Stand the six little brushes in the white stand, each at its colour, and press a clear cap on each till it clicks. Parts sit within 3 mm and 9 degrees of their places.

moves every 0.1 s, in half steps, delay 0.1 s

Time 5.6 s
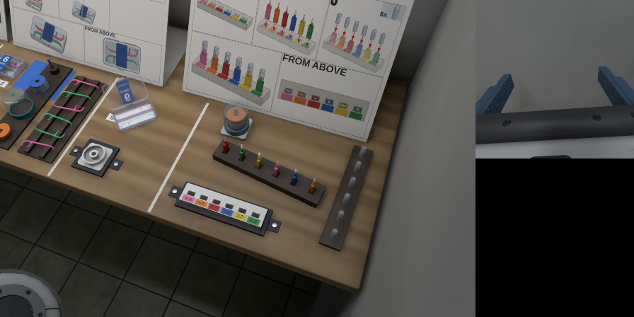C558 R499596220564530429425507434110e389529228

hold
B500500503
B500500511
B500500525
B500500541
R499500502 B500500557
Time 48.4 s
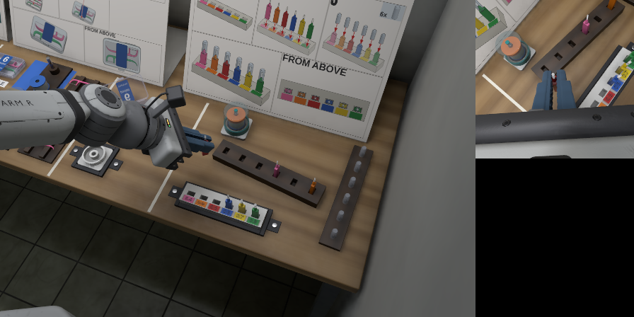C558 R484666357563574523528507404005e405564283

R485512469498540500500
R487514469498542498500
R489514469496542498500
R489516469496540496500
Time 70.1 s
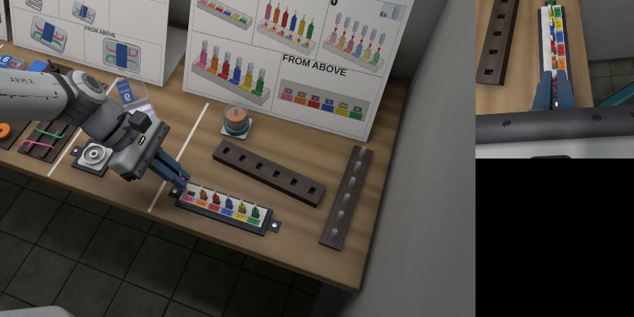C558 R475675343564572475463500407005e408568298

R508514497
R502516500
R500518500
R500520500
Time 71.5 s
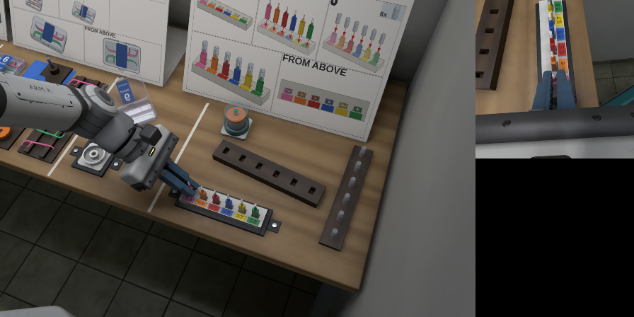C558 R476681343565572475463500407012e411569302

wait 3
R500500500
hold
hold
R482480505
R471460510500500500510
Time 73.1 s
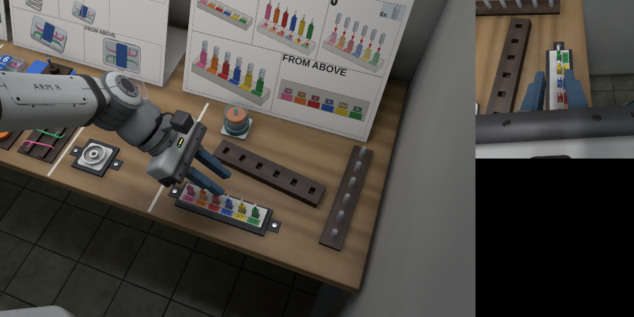C558 R497667336567571478469500405024e414567292

R613506463500492496500
R611512463498492496500
R609520463498492498500
R604526466500492498500
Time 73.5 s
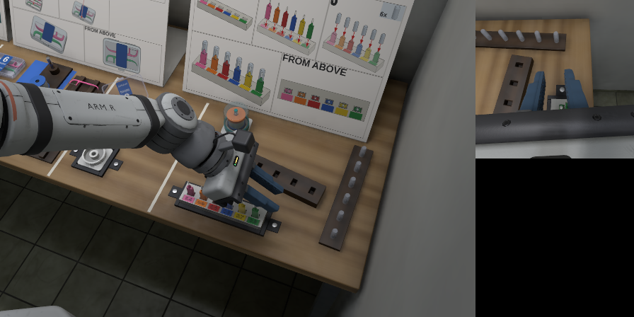C558 R522669328570569482476499403024e424570293

R584526471500494498500
R559522481500496496500
R531512489
hold
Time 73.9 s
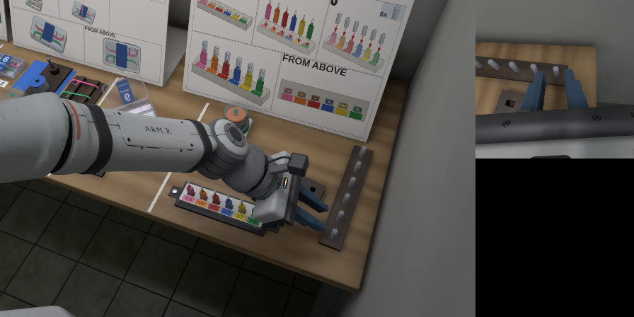C558 R535673323571568484478500402024e433574294

hold
hold
R506514500
R514528497
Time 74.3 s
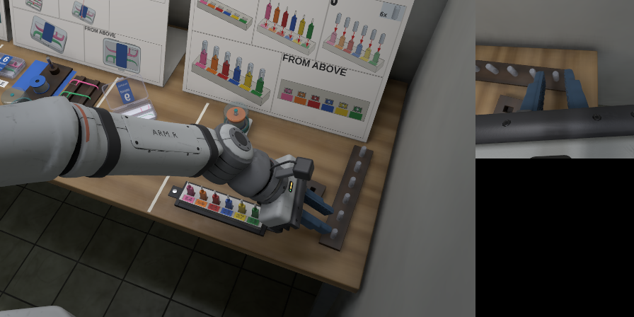C558 R536674323572568484479500402024e434574294

R522540496
R522540496500498500500
R518538497
R514530497
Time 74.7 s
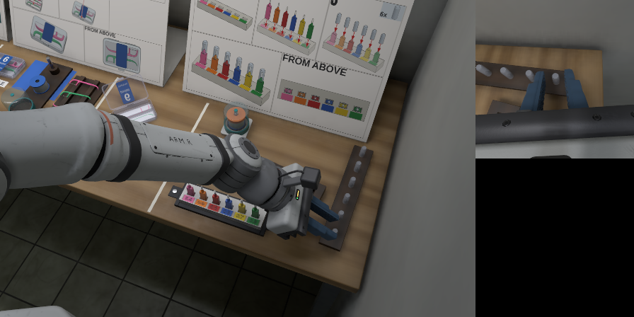C558 R540682323572568485479500402024e440578296

R508516497
hold
hold
R498500500500500500476
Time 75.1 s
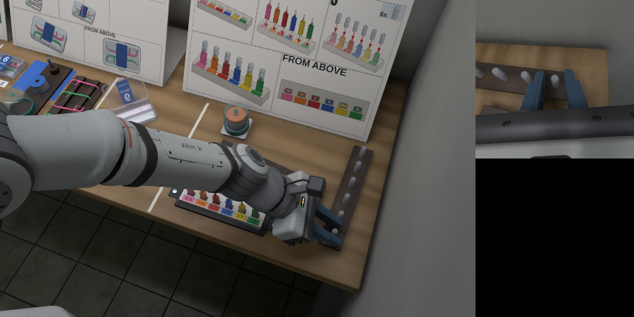C558 R541684322572568485479500402024e442579297

hold
hold
hold
hold
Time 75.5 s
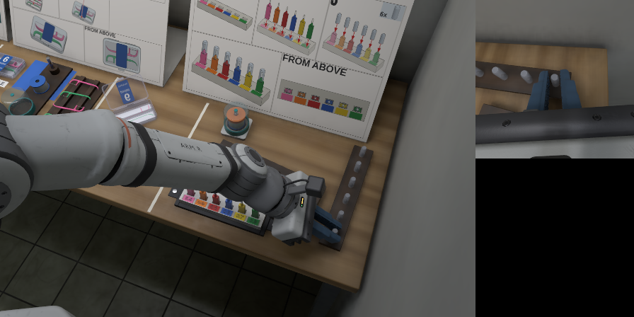C558 R541684322572568485479500402010e441579297

hold
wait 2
R500490500
R498476500
R492454503
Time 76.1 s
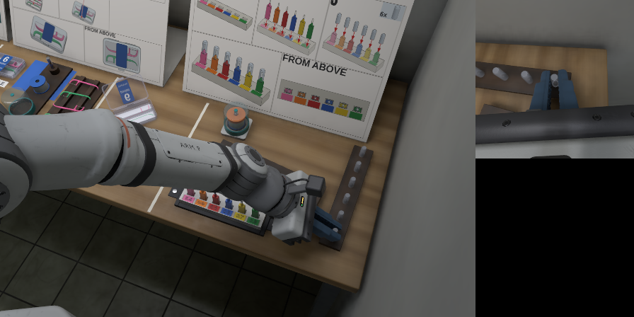C558 R540681322572568485479500402009e440578296

R478436506500502500500
R455430512500508500500
R429436518500512502500
R412454523500512502500
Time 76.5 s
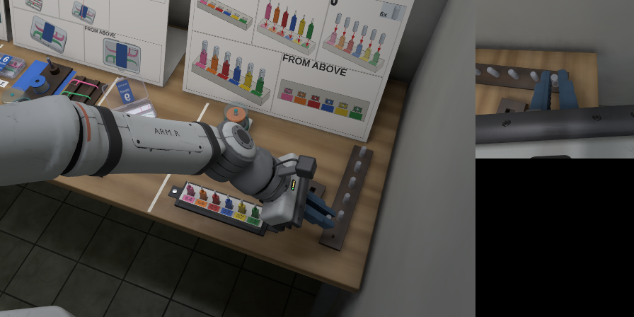C558 R532669324571568482475500403009e430572293

R404472526500514500500
R402490526500514500500
R406498526500514500500
R423502520500510502500
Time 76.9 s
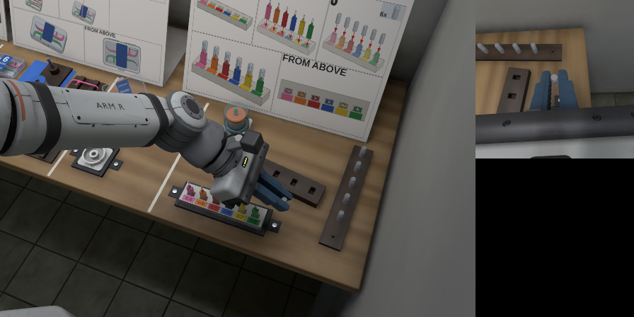C558 R513665329569568476467500406009e419568293

R445504514500506502500
R472504506
R490502503500502500500
R498500500
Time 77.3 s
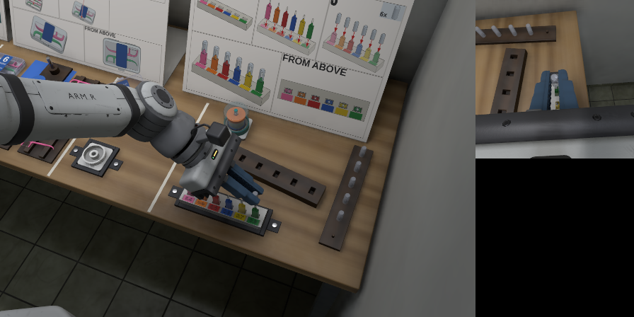C558 R506666331568568473464500407009e416568293

R500500500
hold
R502504500
R502516500
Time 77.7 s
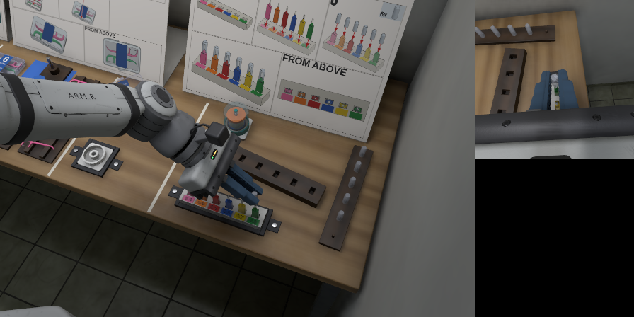C558 R506666331568568473464500407009e417568293

R502526500
R502530500
R502528500
R500526500
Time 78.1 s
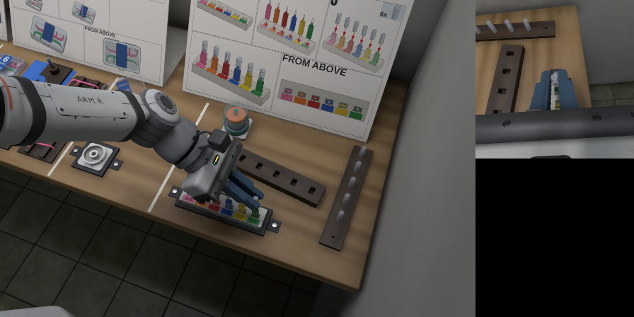C558 R506672331568568473463500407009e419569296

R500518500
R500512500
R500508500
hold
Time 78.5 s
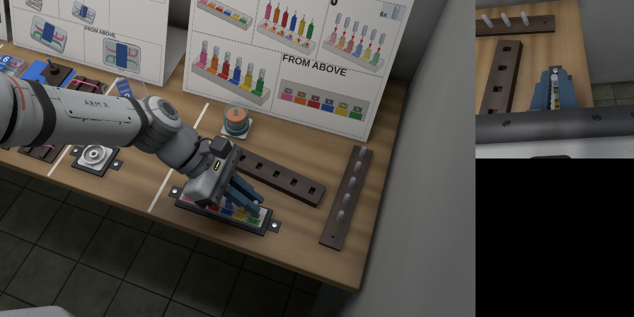C558 R506675331568568473463500407009e421570297

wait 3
R500502500
hold
hold
R502506500
R502510500
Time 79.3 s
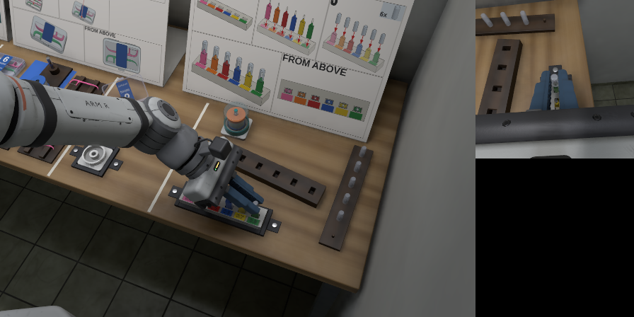C558 R506675331568568473464500407009e421570297

R502514500
R502516500
R502516498
R502514498
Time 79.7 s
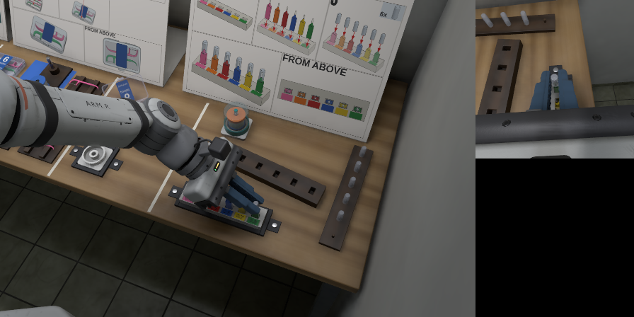C558 R506675331569567473464500407009e421570298

R502504500
R500494500
R500492500
R500492500
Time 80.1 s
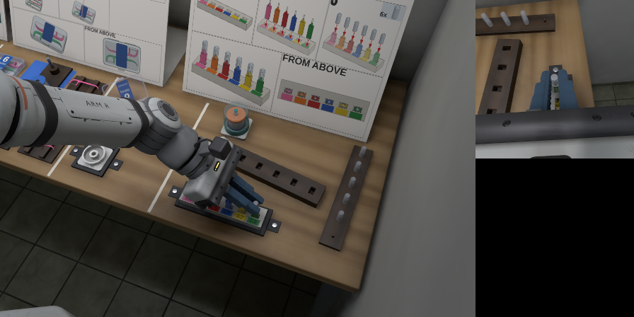C558 R506674331568568473464500407009e420570297

R500500500
R500508500
R500510500
hold
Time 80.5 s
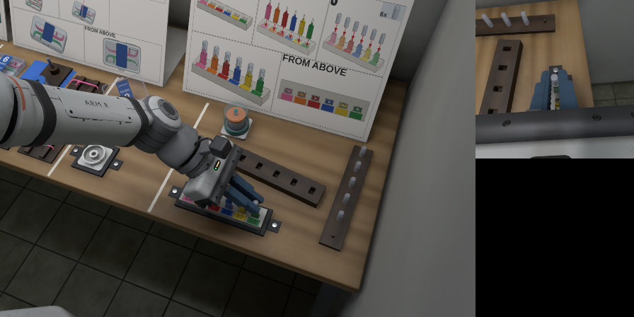C558 R506675331568568473463500407009e421570297

R500502500
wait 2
R500500500500500500510
R500500500500500500506
hold
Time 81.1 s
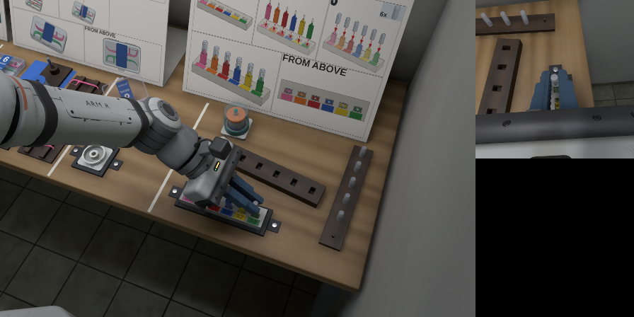C558 R506675331568568473463500407011e421570297

hold
hold
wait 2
R502476500
R508454499500500500509
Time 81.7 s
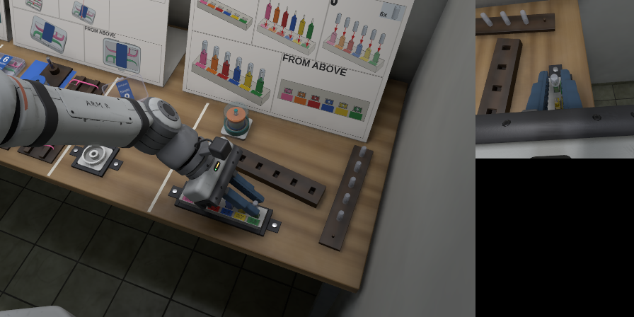C558 R506674331568568473464500407015e420570297

R538452499500496500500
R572470500500492500500
R598498502500488500500
R602516502500486500500
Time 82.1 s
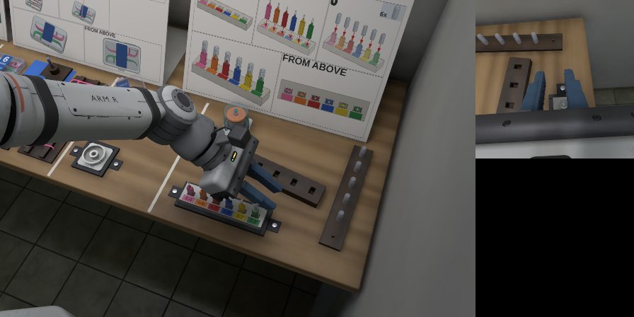C558 R518667332569568476468500405024e423570295

R598534502500484500500
R591542503500484500500
R570542502500488500500
R550532502500492498500
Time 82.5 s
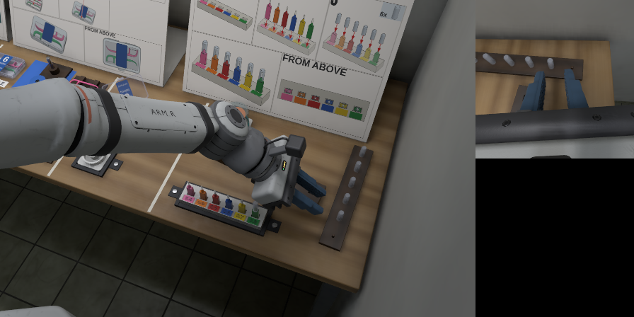C558 R536675332571569483477500403024e436576299

R526516502
hold
R500500500
hold
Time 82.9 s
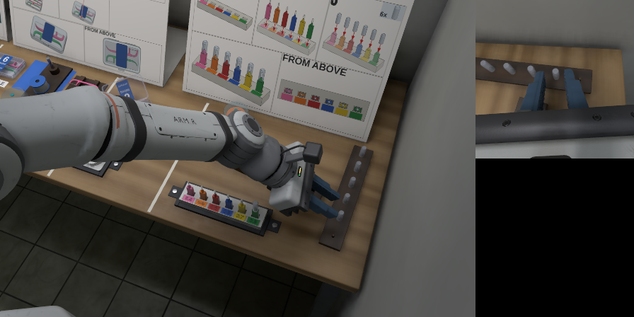C558 R540677332572568484479500402024e438578300

hold
R512514497
R522528494
R526538494
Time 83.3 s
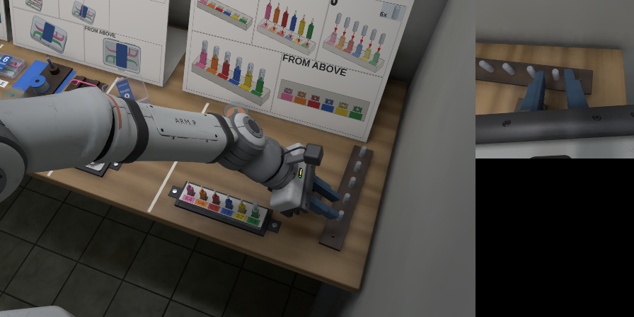C558 R543681331572568484479500402024e441580300

R520532496
R510518497
hold
hold
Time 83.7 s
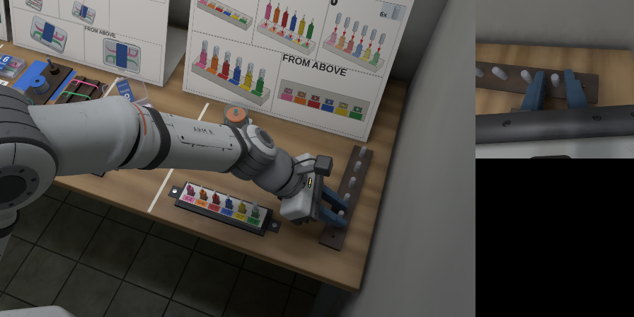C558 R544684331572568484479500402024e444582301

R500500500500500500476
hold
hold
hold
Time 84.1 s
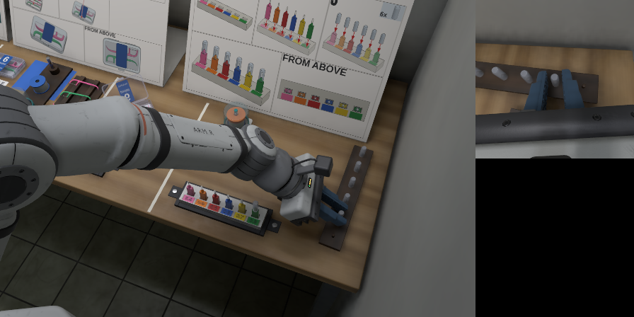C558 R545684331572568484479500402010e444582302

hold
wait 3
R500490500
R500478500
R496454500
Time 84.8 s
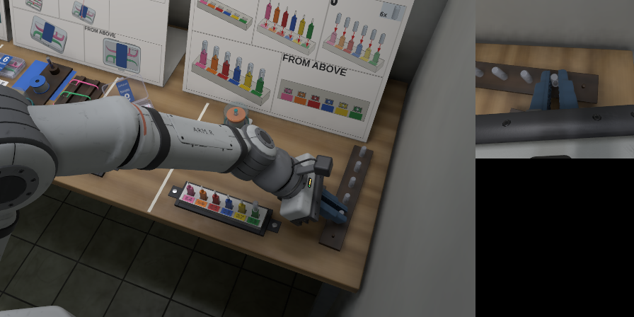C558 R545683331572568484479500402009e443581301

R486436501
R460430501500502500500
R434438503500506502500
R412452507500510502500
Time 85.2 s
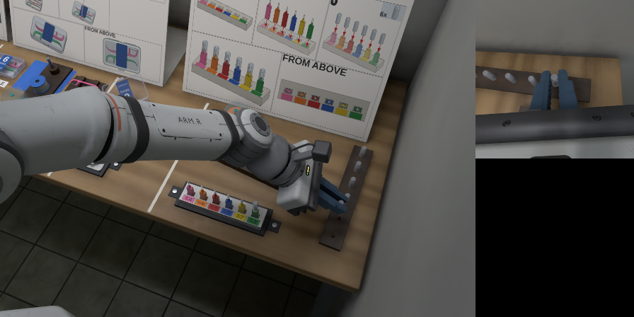C558 R537670331571568483477500403009e434575297

R402466506500512500500
R398486506500512500500
R396500506500512500500
R398510506500512502500
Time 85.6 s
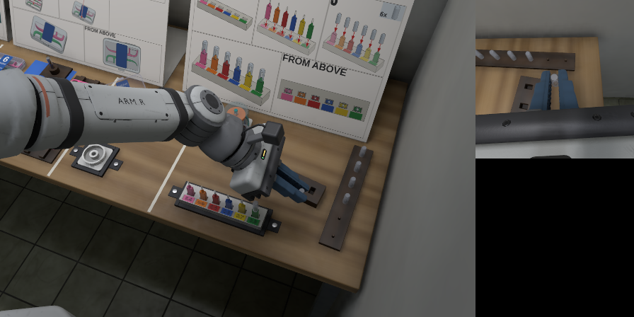C558 R520665332570568479471500404009e422570294

R402512506500510502500
R422510504500508502500
R444508504500506500500
R470506502
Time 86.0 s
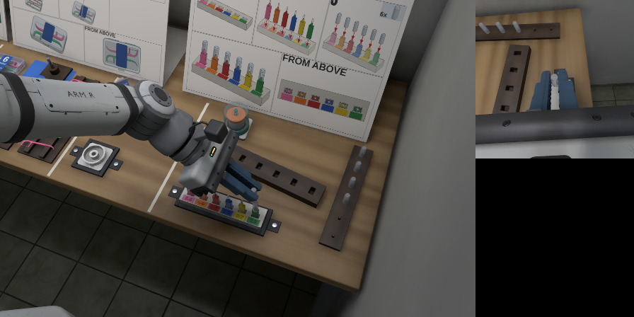C558 R502667333569568475465500406009e415568293

hold
hold
hold
hold
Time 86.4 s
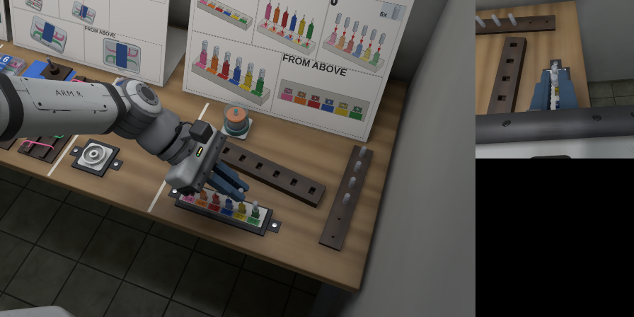C558 R500667334568568474464500407009e414568293

R500506500
R500514500
R498524500
R498528502
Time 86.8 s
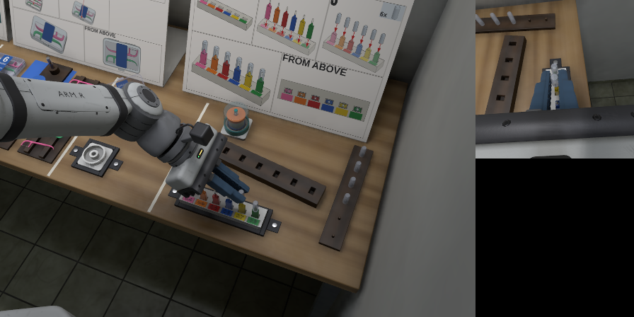C558 R500670334568568474464500407009e416568295

R500526502
R500522500
R500516498
R500510500
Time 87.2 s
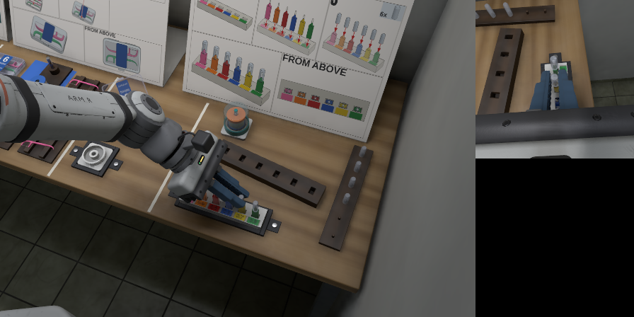C558 R500675334568568474464500407009e417569297

hold
R500504500
hold
hold
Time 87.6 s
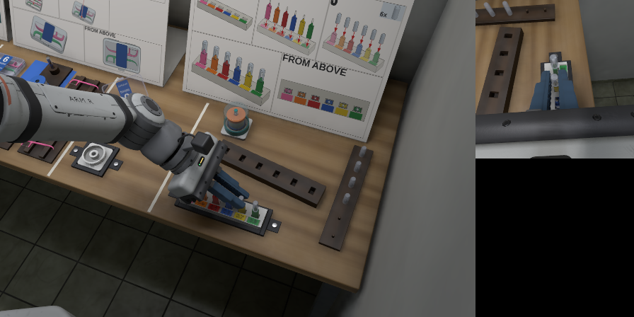C558 R500675334569568474464500407009e418569298

R502506500
R502510500
R502514498
R502516498
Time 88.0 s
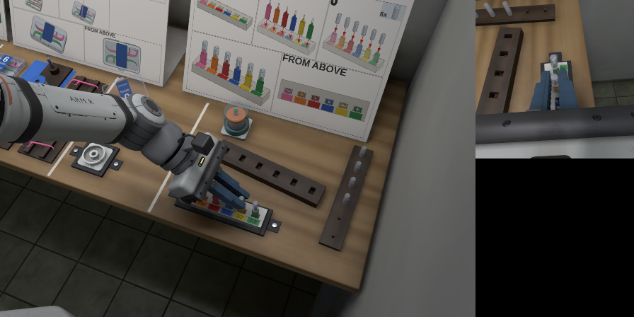C558 R500675334569567474464501407009e418570298

R502516498
R502514500
R500504500
R500496500
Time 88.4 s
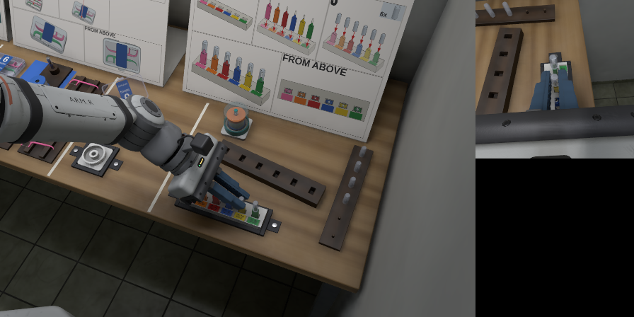C558 R500675334569567474464501407009e418570298

R500492500
R500492500
R500500500
R500508500
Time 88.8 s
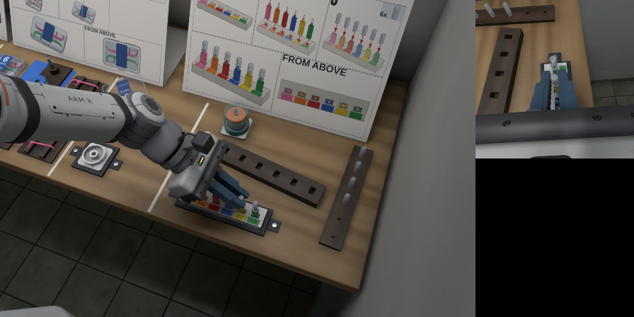C558 R500674334568568474464500407009e417569297

R500508500
hold
hold
R500502500500500502510
R500500500500500502506
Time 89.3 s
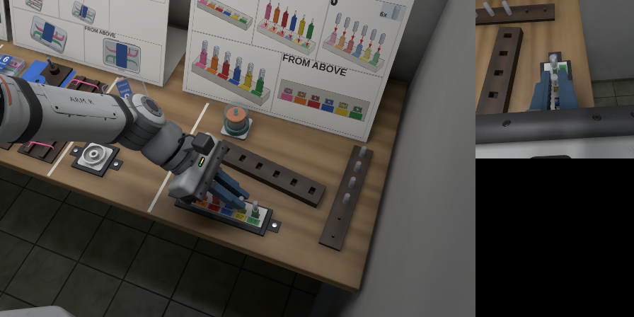C558 R500675334568568474464500407009e418569297

hold
hold
hold
hold
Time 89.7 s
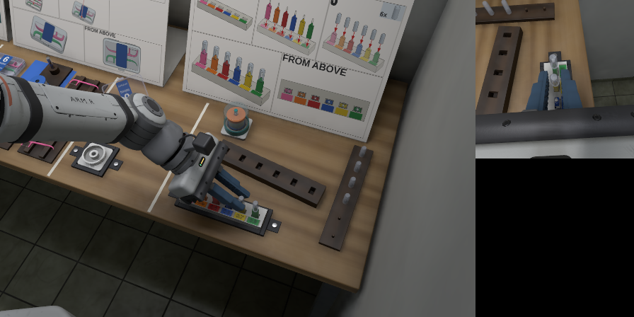C558 R500675334568569474464500407015e418569297

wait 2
R500478500
R506456502500500500509
R537452505500498500500
R571468508500496500500
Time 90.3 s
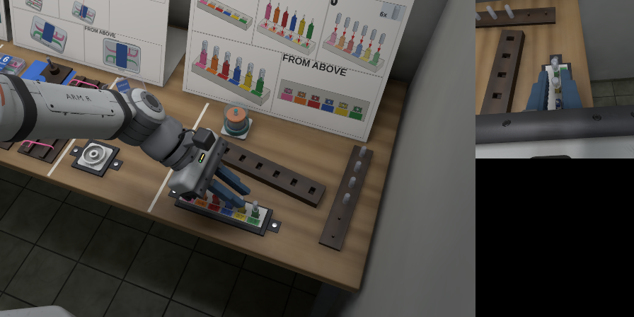C558 R501669334568569474464500407016e416568295

R597488514500492500500
R604500516500490498500
R604512516500488498500
R604524516500486500500
